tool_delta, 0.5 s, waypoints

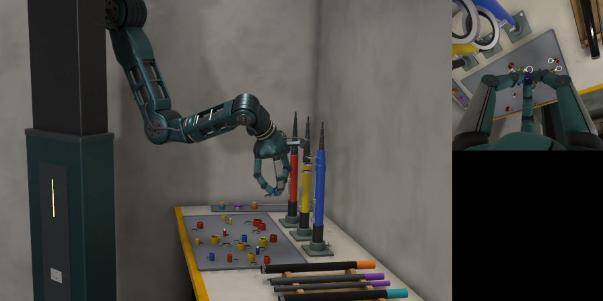R 141 364 1508, 16 99 5, -74 15 -66, 14, tips 0 -15 151, 13 7 152, -14 8 152. Base. Camera 548, 0 17 99, 100 -1 0

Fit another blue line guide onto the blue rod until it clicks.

R540415338494491477487t500507497i490495495m509495496 B500500500
